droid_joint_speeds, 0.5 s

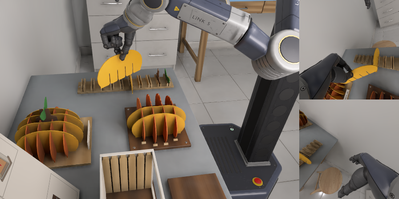R joints -47 42 46 110 -28 -98 -16, 501 -137 252, 0 0 -100, 100 0 0, 96, tips 15 -12 123, 21 106 124, 4 106 125, -13 107 122, -28 104 102. L joints 56 52 -64 89 65 -72 -25, 546 222 195, 5 -5 -100, -75 66 -7, 0, tips 15 -42 125, 16 -55 126, 6 -45 64, -10 -42 57, -22 -41 52. Torso joints 616. Base. Camera 530 898 539, -8 -80 -60, -100 8 3

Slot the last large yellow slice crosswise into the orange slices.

[0.00, 0.00, 0.00, 0.00, 0.00, 0.00, 0.00, 0.00, 0.000, 0.000, 0.000, 0.000, 0.000, 0.000, 0.000, 0.000, 0.000, 0.000, 0.000, 0.000, 0.000, 0.000, 0.000, 0.38, 0.10, 0.00, -0.21, 0.75, -0.69, -1.38, 1.00, 0.000, 0.000, 0.000, 0.000, 0.000, 0.000, 0.000, 0.000, 0.000, 0.000, 0.000, 0.000, 0.000, 0.000, 0.000, 0.001, 0.000, 0.000, 0.000]
